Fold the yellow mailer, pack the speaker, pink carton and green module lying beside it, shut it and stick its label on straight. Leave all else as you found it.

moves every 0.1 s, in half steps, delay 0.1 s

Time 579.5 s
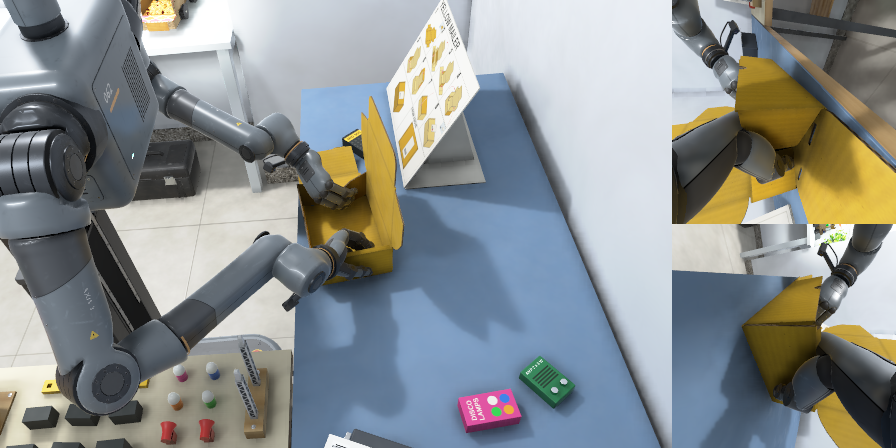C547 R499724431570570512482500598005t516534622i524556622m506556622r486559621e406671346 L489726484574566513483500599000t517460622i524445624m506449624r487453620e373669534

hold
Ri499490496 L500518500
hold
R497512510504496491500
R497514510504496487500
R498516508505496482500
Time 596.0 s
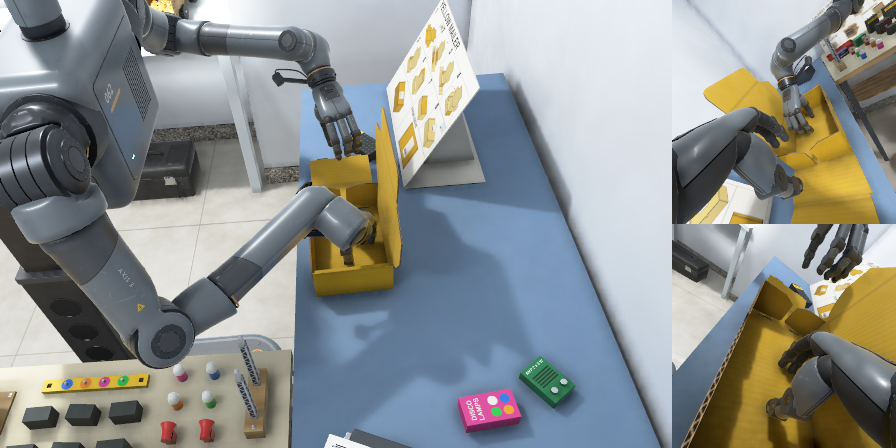C547 R494726444501600500522500598050t517513624i526579625m506580624r484580621e420677367 L486699502512595472464530588057t517490624i527417625m506416624r484416621e388655553

L503548584482508495500
Rt500503500 L503532553490506497500
L503512517
Rt500504500i500502500
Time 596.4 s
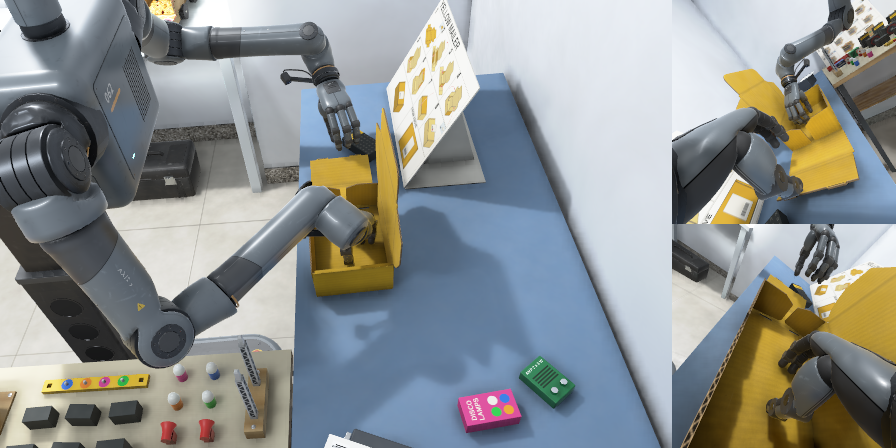C547 R494726445501600500522500598050t517513624i526579625m506580624r484580621e420677367 L486707516514591461469541586057t517490624i527417625m506416624r484416621e390658551

hold
hold
hold
L502546501
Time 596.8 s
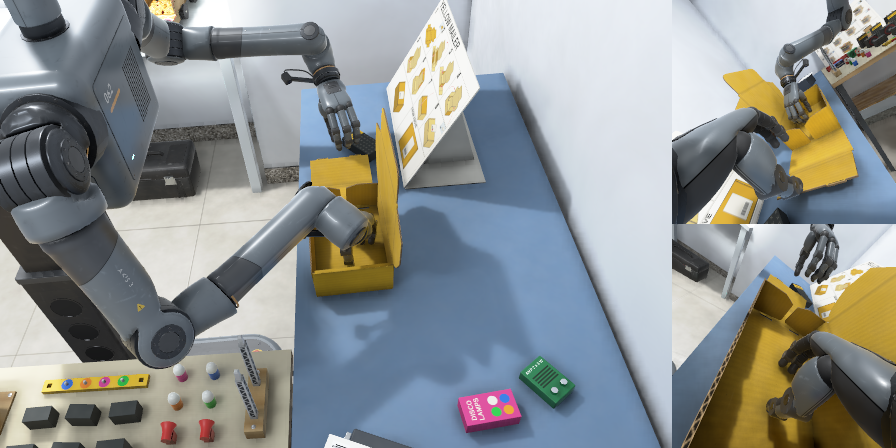C547 R494726444501600500522500598050t517514624i527580625m506580624r484580621e420677367 L486707515513591462469540586057t517490624i527417625m506416624r484416621e390658551

Ri500501499 L502586501
R500510500502500501500 L501580498
L502552496
Ri500500501 L503526490
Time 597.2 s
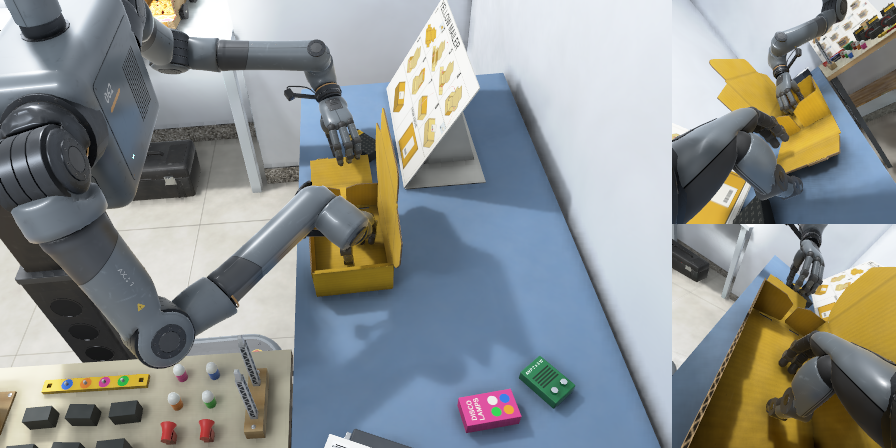C547 R494727444501600500522500598051t517513624i527581624m506580624r484580621e420677367 L486721515513591461469541586057t517490624i527417625m506416624r484416621e393663546

Ri500499501 L503508481
L503500477
L503496477
L503478481
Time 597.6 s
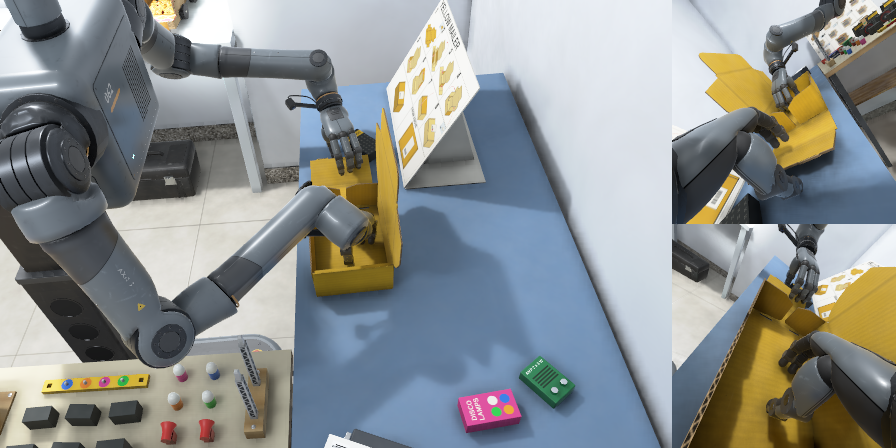C547 R493726444501600500522500598051t517513624i527581625m506580624r484580621e420677367 L487723511513591462469540586057t517490624i527417625m506416624r484416621e392664545

L502460483
L503450481
Ri500499500 L503448477
R501510498 L505446469e496486513
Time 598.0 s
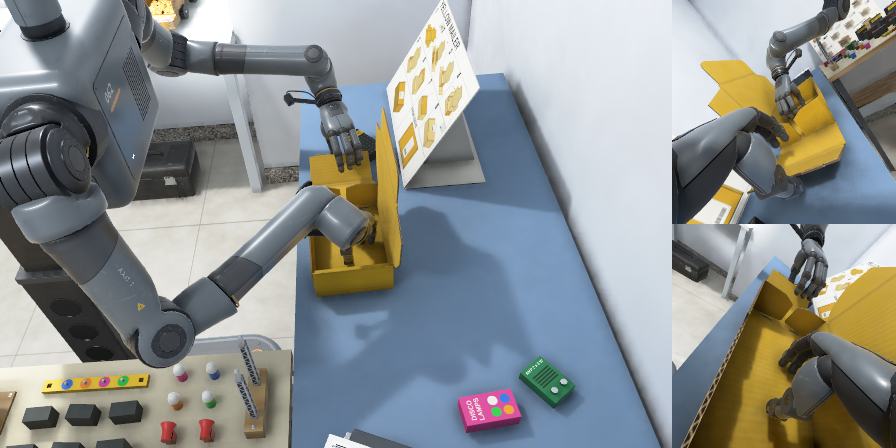C547 R493726445501600500522500598051t517513624i527580625m506580624r484580621e420677367 L487714507513592462469540586058t517490624i527417625m506416624r484416621e390661547

L505444460e497486514
L506434447
L507430432
Ri500498499 L508440417
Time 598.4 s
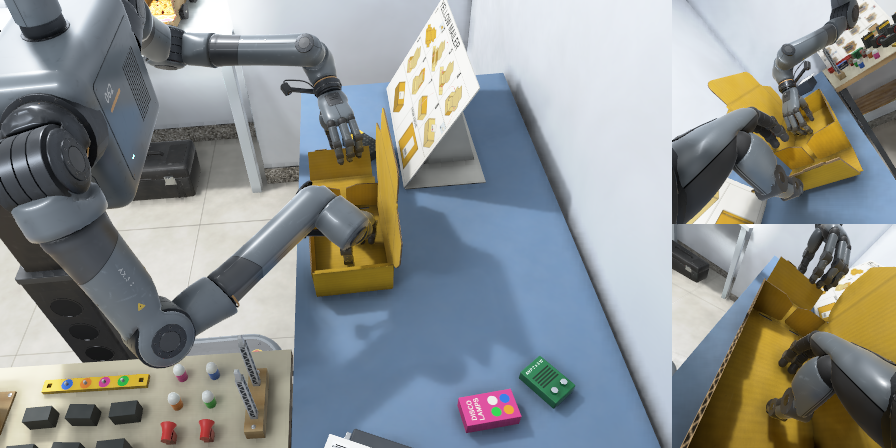C547 R494726445501600500522500598051t517513624i527580625m506580624r484580621e421677367 L488700497513592462469540586059t517492623i527417625m506416624r484416621e391659550

L506460407
Ri500499500 L506478407
Ri500501500 L508494412t500498500
Rt500504499 L508508417
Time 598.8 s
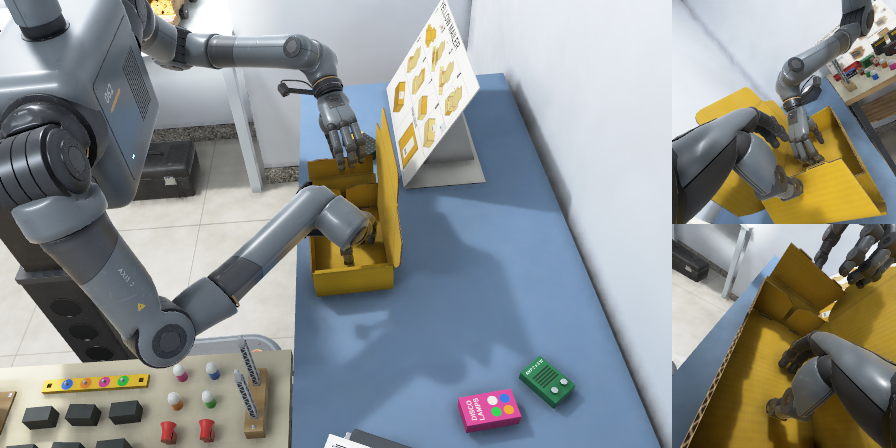C547 R494727444501600500522500598050t517513624i526578624m506580624r484580621e421677367 L489693479513592462469540586059t516492623i527417625m506416624r484416621e395660548

Ri500501500 L506516425498500499500
L505512455t500498500
Ri500501501 L502504492t501496500i500502500m500503500r500503500
Rt500504500 L497490541i500501500m500501500r500504500
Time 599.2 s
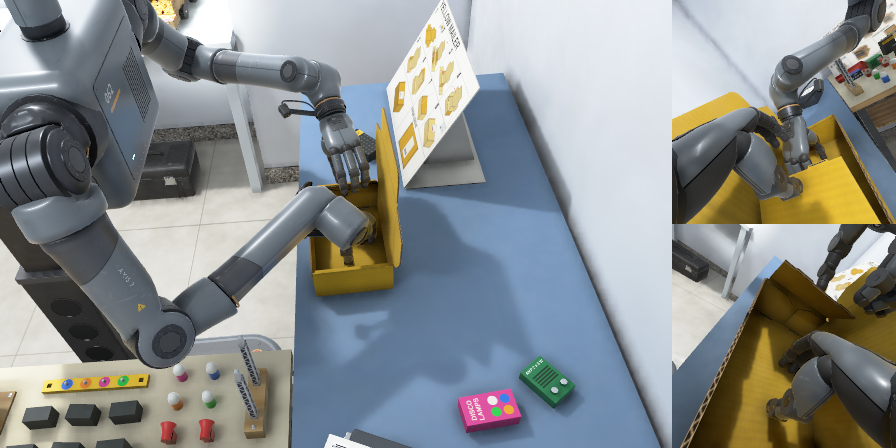C547 R494727444501600500522500598050t517514623i527580624m506580624r484580621e420677367 L491695464513592462469540586058t516491623i527417625m506416624r484416621e400664543

L495478580t501489500i500505500m500503500
L496476597t501481498i499511499m500506499
Rt500504501 L495480598t501479497i499512499m500507499r500504500
Ri500502500 L496486597502502501500t499507500i500498500m500500501r500501500
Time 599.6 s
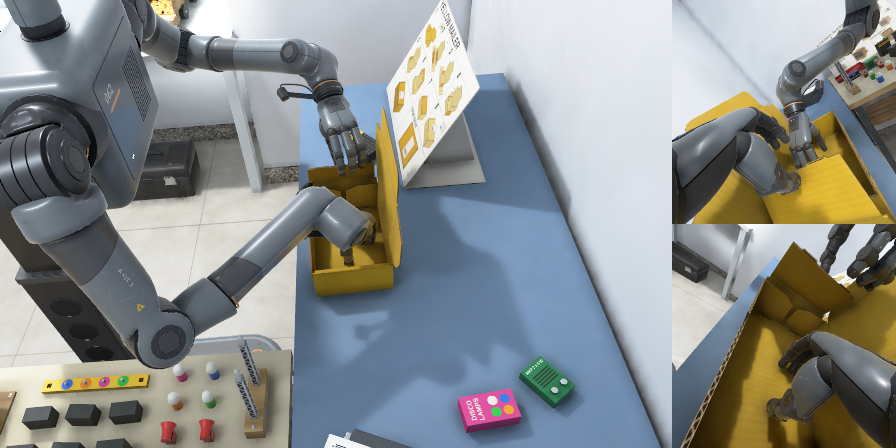C547 R494727444501600501522499598050t517513623i526579625m506580624r484580621e420677367 L489690481514591462469541586036t517476623i526425624m506421624r484420621e394658550

L497494590507506499500m500497501r500499500
L500500585512510499500
Ri500499500 L502508581516512499500
Ri500499500 L503512573521516497500i500499500
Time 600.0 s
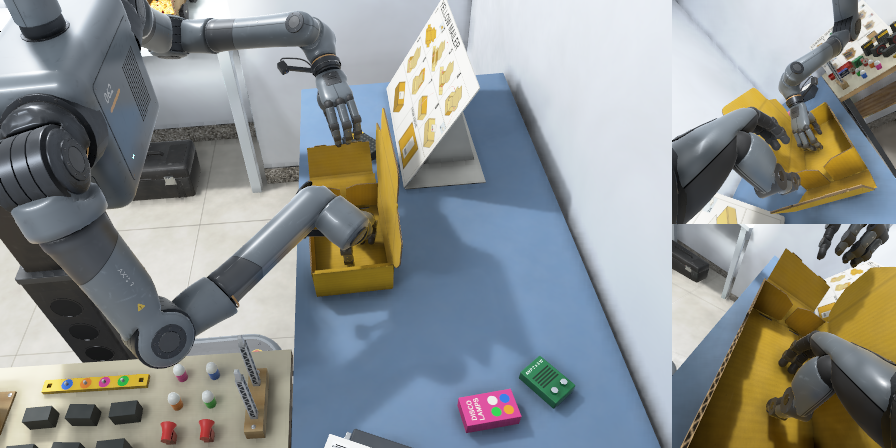C547 R494726444501600500522500598050t517514624i527581625m506580624r484580621e421677367 L488689500513593467474536590049t516486623i526421625m506420625r484420621e392653554

L503514566526520497500
L503516564526522497500
L503516560526520497500
Rt500503500 L502510537516512499500
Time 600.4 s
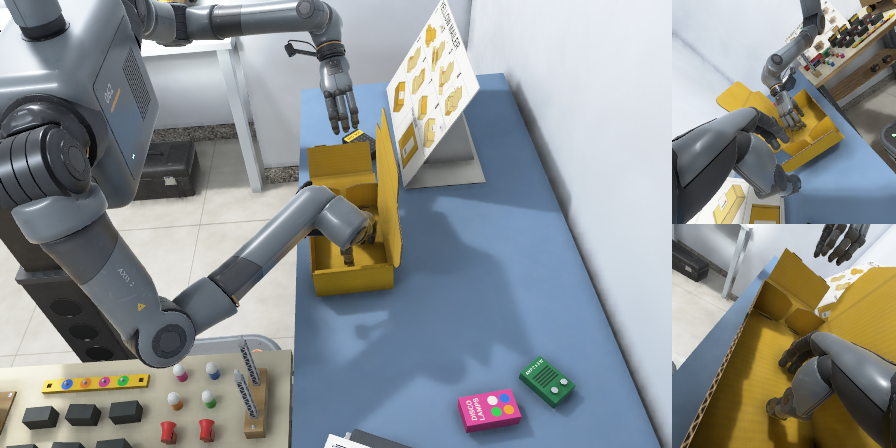C547 R494726444501600500522500598050t517514624i527580625m506580624r484580621e421677367 L488692516511598482489519598050t516487623i527420625m506420625r484420621e396648558

hold
L502502501
Rt500503499
L503508499
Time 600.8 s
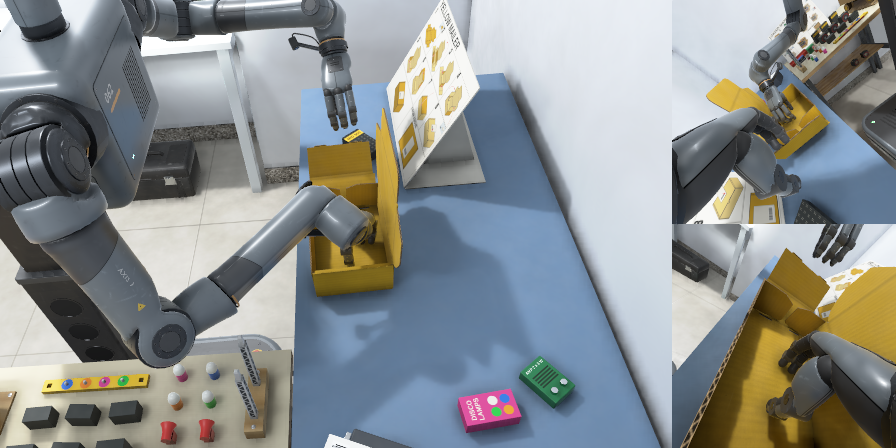C547 R494726444501600500522500598050t517514624i527580625m506580624r484580621e421677367 L488693519511599487492514599050t516487623i527420625m506420625r484420621e397647558

L504540493496500500500
L503576486492500498500
L503594481492498498500
L504594479494498499500
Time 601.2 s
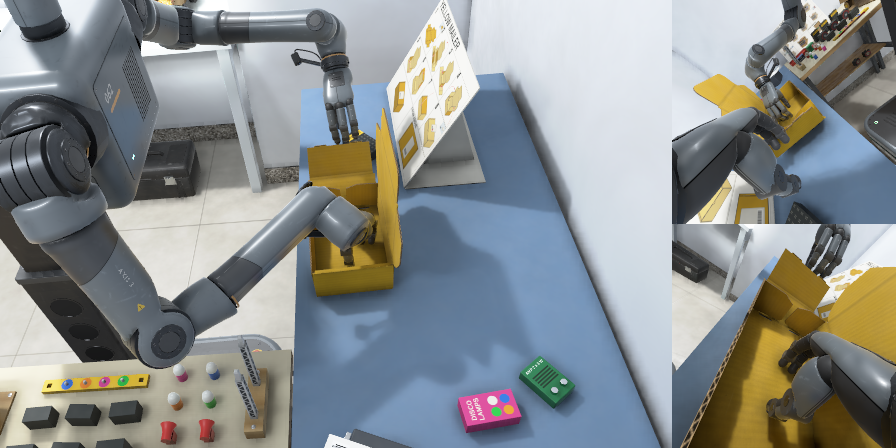C547 R494727444501600500522499598051t517513623i527580625m506580624r484580621e420677367 L488707517512598482492519598050t516487623i527420625m506421625r484420621e397654554

Ri500499499 L503592472496500500500
L504588466
Rt501504501 L503560459500500500500
Ri500501501 L505518458496500498500t501502500i500497500m500497500r500497500
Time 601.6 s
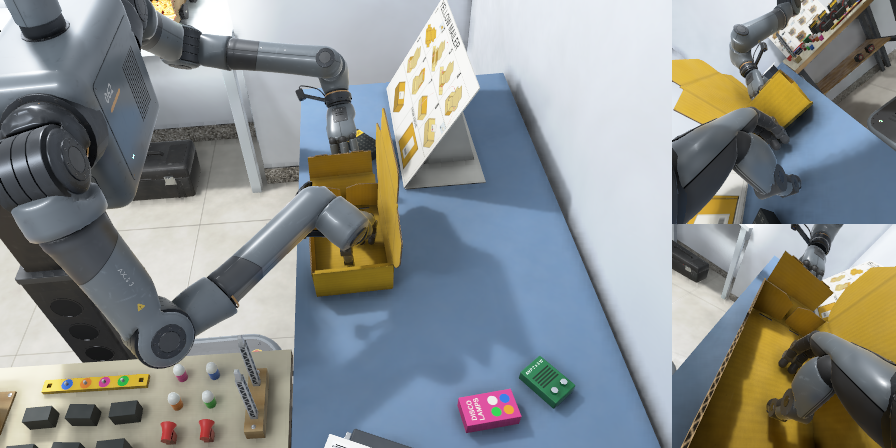C547 R494727444501600500522500598050t517513623i526579624m506580624r484580621e420677367 L488724510512597479492522597050t516487623i527420625m506420625r484420621e400661548

Ri500501501 L503494463484500496500t501503500m500495500
Rt500504500 L502482474473498495500m500495500
L503474477468498493500
L504468475466498492500
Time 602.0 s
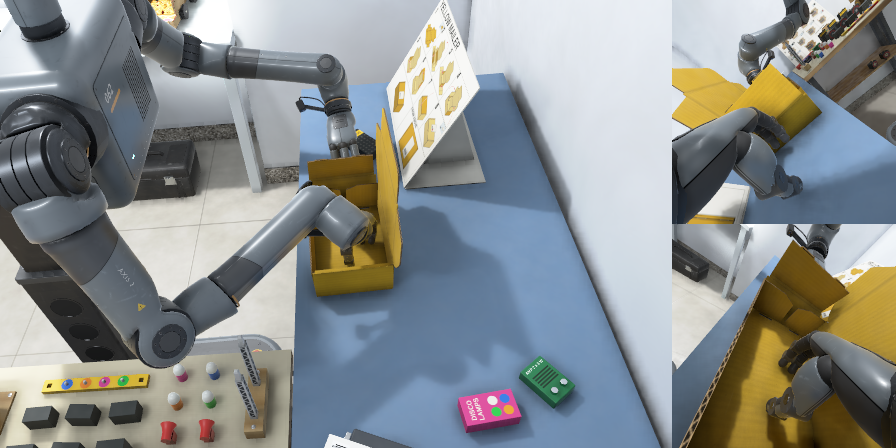C547 R494726444501600500522500598050t517514624i527580625m506580624r484580621e421677367 L489721503515593466492536593056t517489623i527418625m506417625r484417621e399663545

L502460470469498495500
L504450466473498495500e492506494
L505452460480498495500
L504458453488498496500m500501500
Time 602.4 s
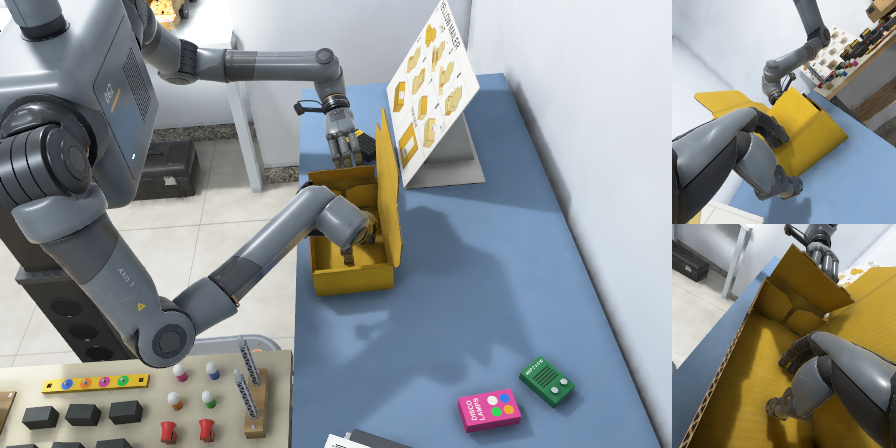C547 R494726444501600500522500598050t517514624i527580625m506580624r484580621e421677367 L490710494521581446493557582056t517490623i527419625m506415625r484417621e396666542

L504478444495498497500i500498500
L504494444497498496500m500502500
Rt500503500 L504502466499498497500i500498500
L504502488i500498500
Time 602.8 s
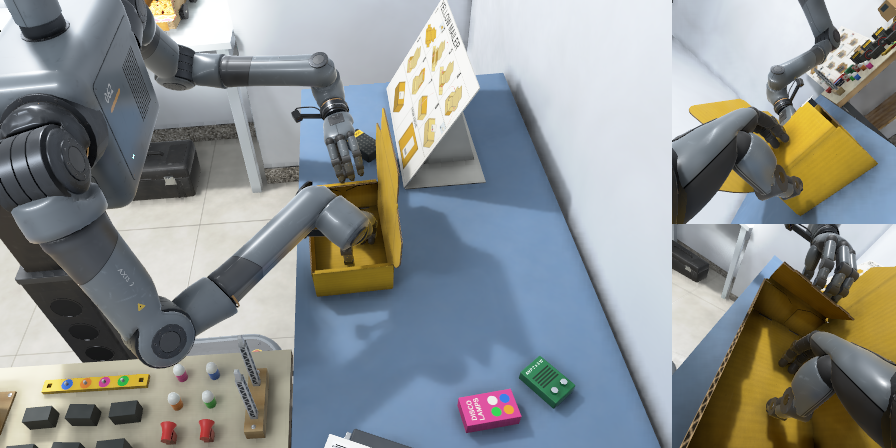C547 R494726444501600500522500598050t517514624i527580625m506580624r484580621e421677367 L490707484523580444493559581056t517490623i527418625m506417625r484417621e395668540

hold
hold
L502514483501498498500i500499500
Rt499503499 L503526468
